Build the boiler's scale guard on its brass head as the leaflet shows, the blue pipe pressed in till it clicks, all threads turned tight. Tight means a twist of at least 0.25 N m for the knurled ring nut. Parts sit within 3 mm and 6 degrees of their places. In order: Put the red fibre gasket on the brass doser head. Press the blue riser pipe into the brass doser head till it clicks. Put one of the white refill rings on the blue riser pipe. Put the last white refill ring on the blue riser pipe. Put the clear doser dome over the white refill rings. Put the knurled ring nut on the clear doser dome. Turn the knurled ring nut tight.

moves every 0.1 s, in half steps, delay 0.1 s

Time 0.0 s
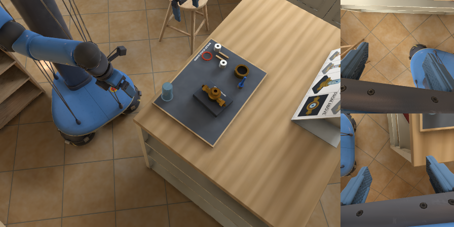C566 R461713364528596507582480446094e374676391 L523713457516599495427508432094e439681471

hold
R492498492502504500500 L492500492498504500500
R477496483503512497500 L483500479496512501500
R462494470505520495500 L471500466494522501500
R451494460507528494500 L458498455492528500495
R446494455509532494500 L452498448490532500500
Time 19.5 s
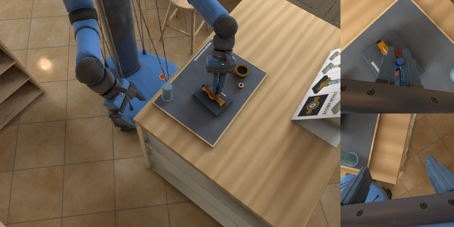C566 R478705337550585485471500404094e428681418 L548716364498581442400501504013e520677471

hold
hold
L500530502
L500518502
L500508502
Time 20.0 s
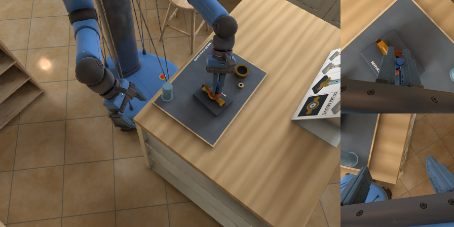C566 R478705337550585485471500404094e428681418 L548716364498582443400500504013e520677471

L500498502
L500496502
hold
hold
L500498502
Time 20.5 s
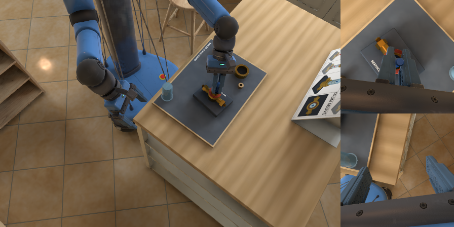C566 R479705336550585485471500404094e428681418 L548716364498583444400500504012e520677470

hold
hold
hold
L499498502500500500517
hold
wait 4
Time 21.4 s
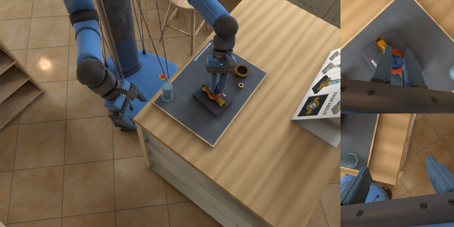C566 R479705336550585485471500404094e428681418 L548715364498583444400500504029e520677471

L500494502
L500474510
L502462526
L506470548500498500500
L507484570502494500504
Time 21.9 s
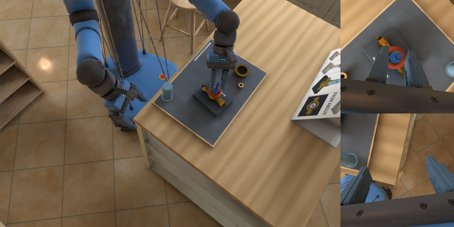C566 R479705336550585485471500404094e428681418 L549710368498583444400500504029e519679475

L510498590504492499500
L512508598504490501508
L513514600502490501500
L513518600502490501504
L512520598504490499500
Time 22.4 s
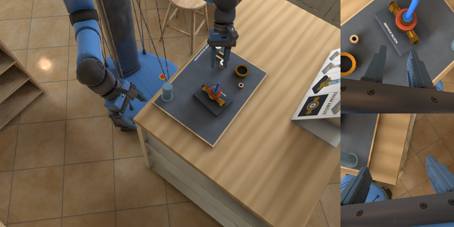C566 R479705336550585485472500404094e428681418 L552711394502584446400499495041e511682494

L512520598504492499500
L513522600504492501500
L512526598504490501500
L511528592504490499500
L510528580502492500503
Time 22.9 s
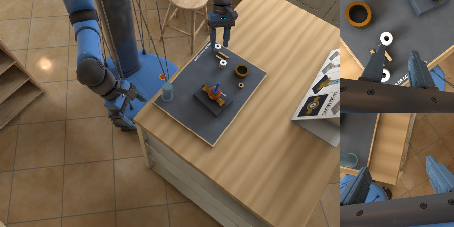C566 R479705336550585485471500404094e428681418 L555717421506586449401499486041e497680510

L508528558502494500500
L507522535502496500500
L504512516502498500500
hold
hold
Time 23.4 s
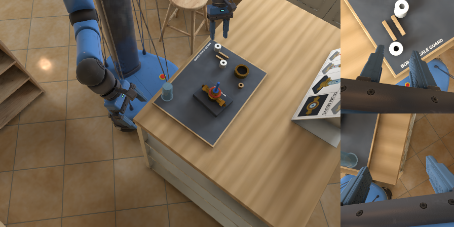C566 R479705336550585485471500404094e428681418 L557722432509586451402500482044e491679513

hold
hold
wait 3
L502500500
hold
hold
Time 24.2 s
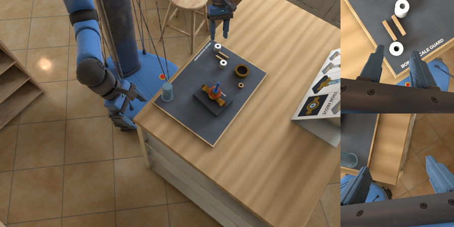C566 R479705336550585485471500404094e428681418 L557722432509587451402500482044e491679513

L502518491
L504540483
L503548481
L503542481
L502532485
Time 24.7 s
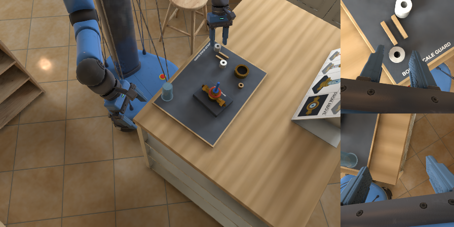C566 R479705336550585485471500404094e428681418 L558732428509587451402500482044e494679511

L502522491
hold
hold
hold
L500500500500500500479
hold
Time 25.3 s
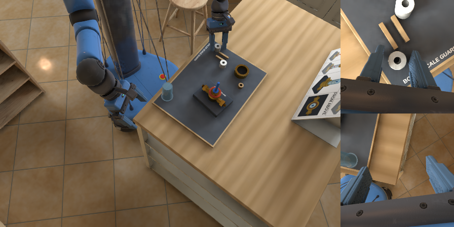C566 R479705336550585485471500404094e428681418 L558735427509587451402500482044e495680511

L500500500
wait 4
L500500500500500500496
hold
hold
L498476490
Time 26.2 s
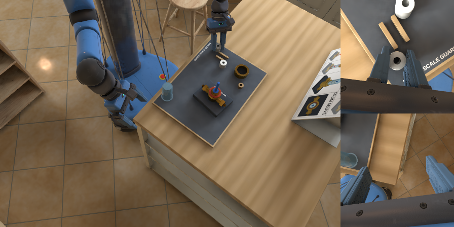C566 R479705336550585485471500404094e428681418 L558735427509587451402500482027e495680511

L496452476500504500500
L492440452500506500500
L489438431500508500500
L487438417500510500500
L486442411500512502500
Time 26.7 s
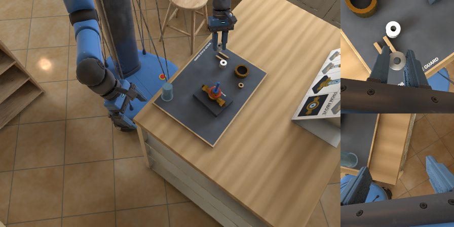C566 R479705337550585485471500404094e428681418 L555719412506587451401500488027e504681504

L485442409500510502500
L486444411498510500500
L486448411498510500500
L483448409500510500500
L483450409500510500500
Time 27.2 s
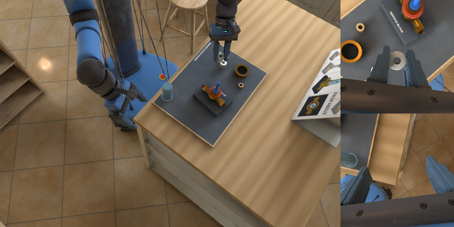C566 R479705336550585485471500404094e428681418 L552706390501587450400500497027e516681483

L486458413500510500500
L489474431500508500500
L492486451498506500500
L496494476
hold
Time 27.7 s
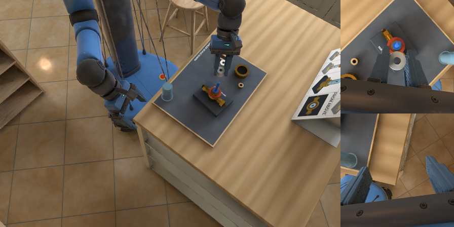C566 R479705336550585485471500404094e428681418 L549698371498587450400500504027e521677469

hold
hold
L499500486
L497502472
L497504470
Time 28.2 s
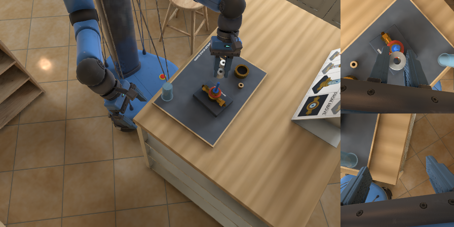C566 R479705337550585485471500404094e428681418 L548698369498586450400500504027e522676467

L499504478
L499510488
L500520498
L500532502
L500542502
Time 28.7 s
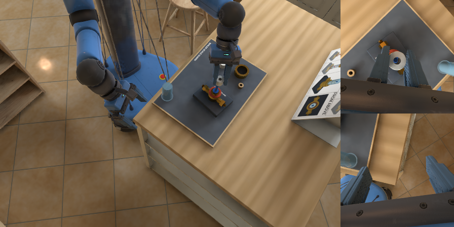C566 R479705336550585485471500404094e428681418 L548703365498586450400500504027e522675465

L500548500
L500548500
L498540500
L499528502
L500514502
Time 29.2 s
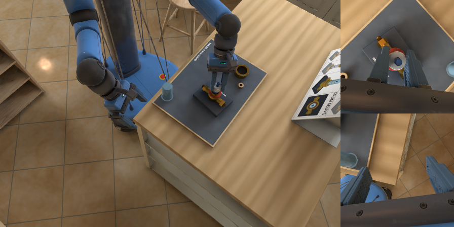C566 R479705336550585485471500404094e428681418 L548714365498586450400500504027e521676468

hold
L500498500
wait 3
L500500500500500500517
hold
hold
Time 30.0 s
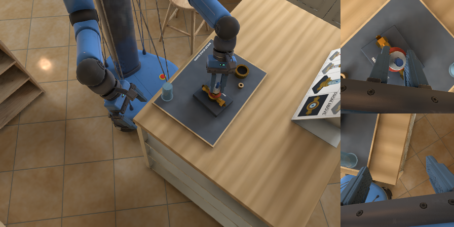C566 R479705336550585485471500404094e428681418 L548715365498586450400500504027e521676468

hold
hold
hold
L500488506
L500468515
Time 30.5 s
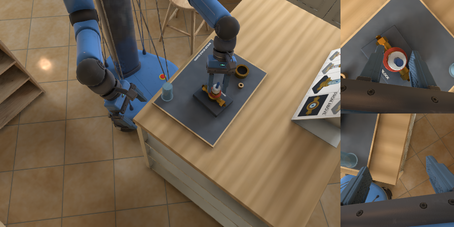C566 R479705336550585485471500404094e428681418 L548715365498586450400500504044e521676468

L504464532500498500500
L514474556500496500500
L522494579500494500500
L527510592498492500500
L529522600498492500500
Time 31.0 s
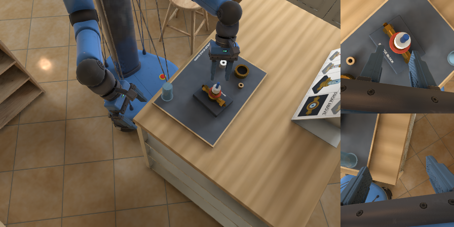C566 R479705336550585485472500404094e428681418 L552710382500586449400500500044e518680481

L529528600498492500500
L528532596498492500500
L529536590498492499500
L525536574498492499500
L519534551500494500500
